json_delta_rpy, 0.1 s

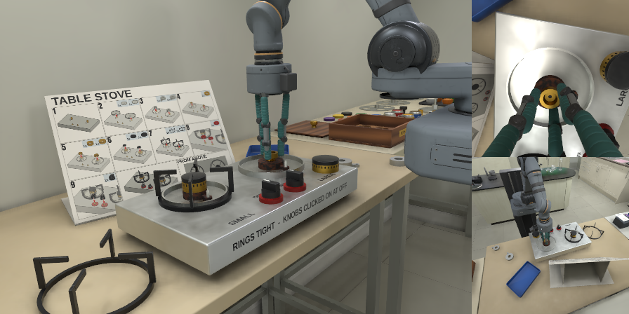R 483 108 112, 0 0 -100, -62 -79 0, 32. Camera -94 811 356, 68 -69 -27, -72 -69 -5

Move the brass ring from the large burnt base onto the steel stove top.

{"arm": {"position": {"x": 0.0, "y": 0.0, "z": 5.8}, "grip": 0.00}}
